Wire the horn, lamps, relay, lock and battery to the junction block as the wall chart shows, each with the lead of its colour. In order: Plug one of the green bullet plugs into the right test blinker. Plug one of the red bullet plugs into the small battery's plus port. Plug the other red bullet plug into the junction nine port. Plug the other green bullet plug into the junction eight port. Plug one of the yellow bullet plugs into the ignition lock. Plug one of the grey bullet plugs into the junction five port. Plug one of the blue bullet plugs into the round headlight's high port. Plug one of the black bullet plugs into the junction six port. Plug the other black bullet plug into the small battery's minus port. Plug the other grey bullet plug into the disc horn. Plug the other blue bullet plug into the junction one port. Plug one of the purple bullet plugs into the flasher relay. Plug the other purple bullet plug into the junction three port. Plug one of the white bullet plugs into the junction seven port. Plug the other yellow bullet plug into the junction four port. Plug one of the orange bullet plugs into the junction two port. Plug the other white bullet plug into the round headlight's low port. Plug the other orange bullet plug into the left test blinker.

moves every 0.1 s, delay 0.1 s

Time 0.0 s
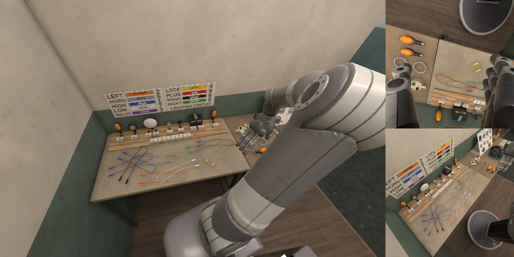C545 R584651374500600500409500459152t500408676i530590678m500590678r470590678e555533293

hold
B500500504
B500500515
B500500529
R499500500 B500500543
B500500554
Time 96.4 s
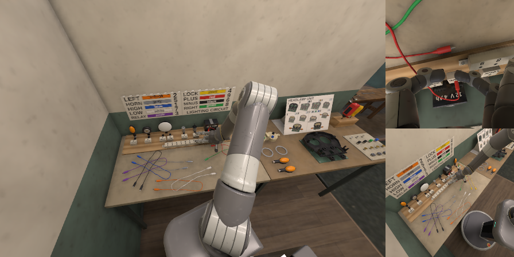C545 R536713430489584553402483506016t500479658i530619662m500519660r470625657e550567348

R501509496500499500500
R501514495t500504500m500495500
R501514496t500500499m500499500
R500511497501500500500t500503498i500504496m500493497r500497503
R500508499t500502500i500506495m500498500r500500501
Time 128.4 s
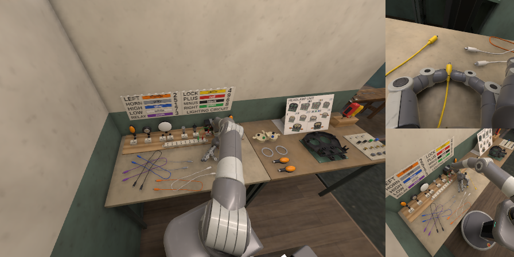C545 R547720387500549413402484491004t500484659i530614666m500511661r470618662e545627368

R500484499t500517489i500492505r500492505
R500480500t500514491i500493504m500479486r500492505
R500481500t500510494i500495503m500484490r500492505
R500485500t500508495i500494503m500487492r500492505
R500490500r500492505
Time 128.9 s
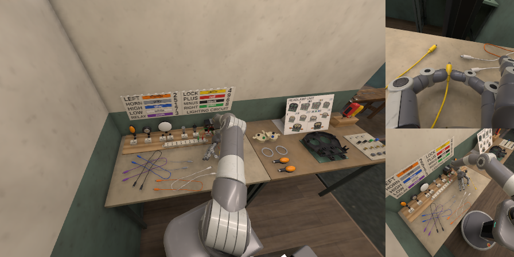C545 R547711387500549413402483490004t500484659i530604672m500511661r470607670e546619368

Rr500492504
R500499500i500497501r500493504
Ri500497501r500494503
hold
R499499500i500496501
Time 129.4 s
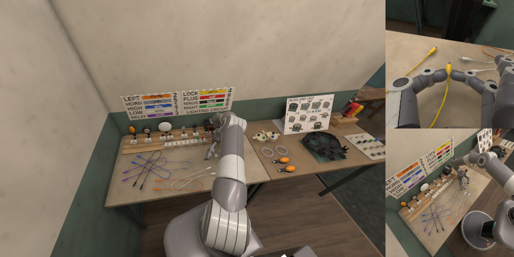C545 R547709387500549413402483490004t500484659i530597675m500511661r470596676e546617367

R498493502502500501500
R496484505506500502500
R492472512511501504500t500509494m500486491
R487464519515501506500t500508495i500501500m500487492e518456487
R484460525517501507500t500510494m500484490
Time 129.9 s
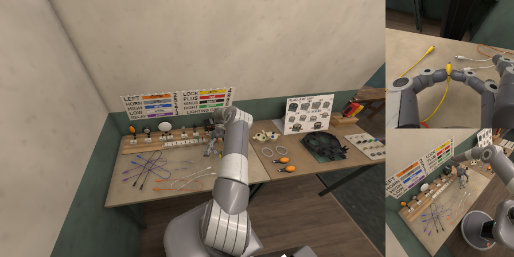C545 R544701391498559419403480489004t500484659i530594676m500511661r470595676e548607366

R482461528519502508500t500509494m500486491
R479464530522503509500t500511493m500483489
R477468533524503509500t500512492m500481487
R475476536526504509500t500514492m500479486
R473485539528505508500t500515490m500477483e521474476
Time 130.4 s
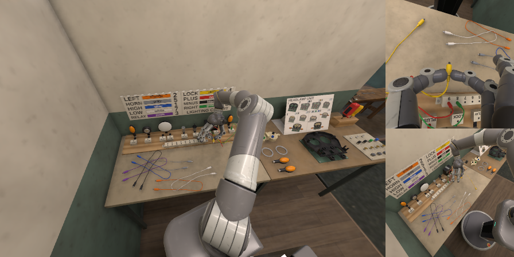C545 R532682409484585450406472482004t500484659i530595676m500511661r470595676e556584356

R472495539530505506500t500517489m500474482e528485477
R472504539532504504500e533497480
R473512537531503501500e527502485
R474517535529502499500e513500492
R475523533529501497500e499496498
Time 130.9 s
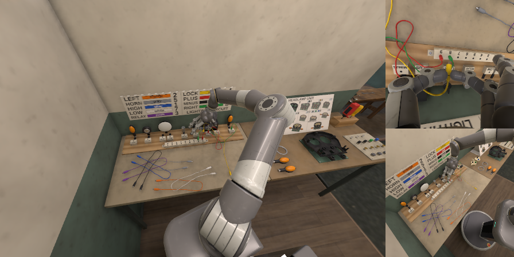C545 R517683431478597503406479474004t500484659i530595676m500511661r470595677e568578346

R477528530528500496500
R481529523524499496500
R486527516519498496500
R490524511514498497500
R494519506509499498500
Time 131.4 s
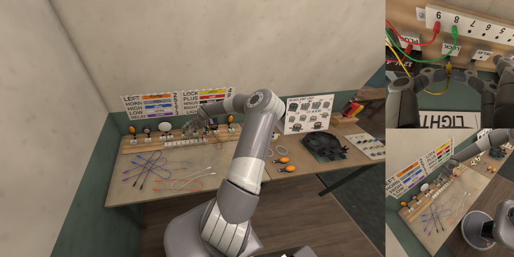C545 R506697446484589543405499468004t500484659i530595676m500511661r470595677e560575349

R498514503506499499500
R501507501
Rt500515490i500499501m500478484r500499500
Rt500511493i500496502m500483489r500497501
Rt500508495m500487492r500497501
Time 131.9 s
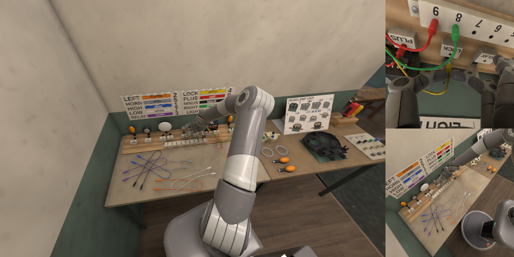C545 R505701447485586549406502467004t500484659i530595676m500511661r470594677e551573352

R500501500i500498500r500499500
Ri500501499
R500501500r500502499
hold
hold
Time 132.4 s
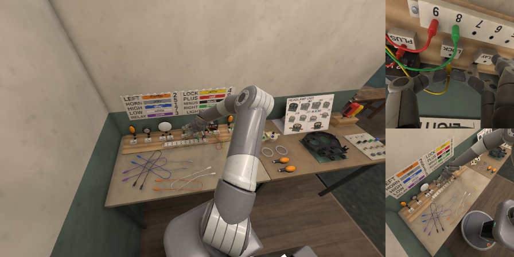C545 R505702447485586549406502467004t500484659i530593677m500511661r470593677e551573352

hold
R500505500502500500500e497501502
R500510498503500501500e492500503
R499511498t500509494i500502500m500486491r500501500e494502503
R500508500m500486492e499504503
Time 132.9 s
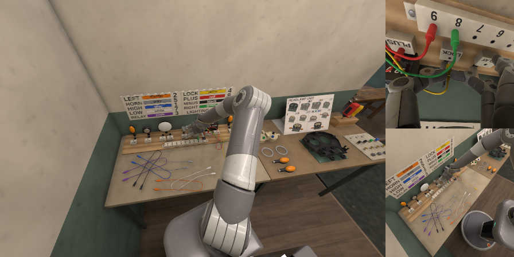C545 R505705447484585551406502467004t500484659i530593677m500511661r470594677e549573353

R501505500
R500502500t500509495
R498501500
R497500500
R495500500
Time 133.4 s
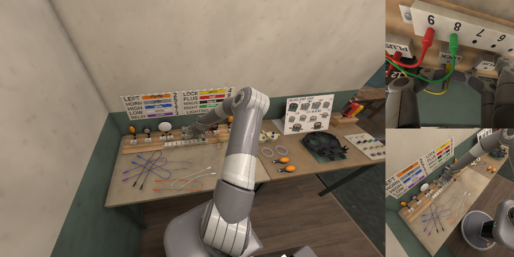C545 R505707447484585551406502467004t500483659i530595677m500511661r470595676e549575354

R495500500
R496500500
R499499500
R503499500
R506499500
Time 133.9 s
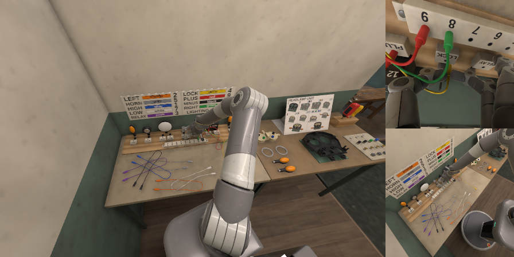C545 R503707447484585551406502467004t500483659i530595677m500511661r470595676e548575354

R505500500
R504500500
hold
hold
R500501499
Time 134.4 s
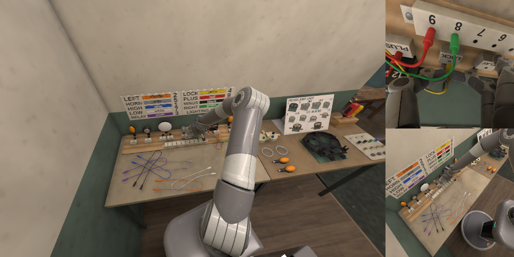C545 R505707447484585551406502467004t500483659i530595677m500511661r470595676e549575354

R500503500
R500503500
R500503500
Rt500511493m500484490
R500503500t500513492m500481488
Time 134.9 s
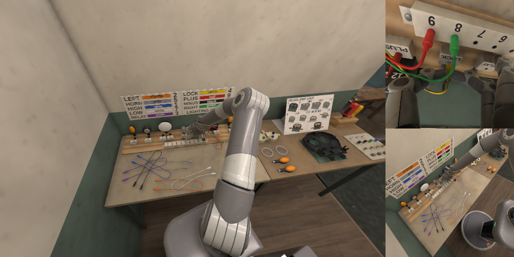C545 R505708447484584551406502467004t500484659i530595677m500511661r470595676e549576354

R500505500t500514491m500479486
R500506499t500516490m500477484
R500507499t500517489m500475482
R500508500t500518489m500474482
R500510500
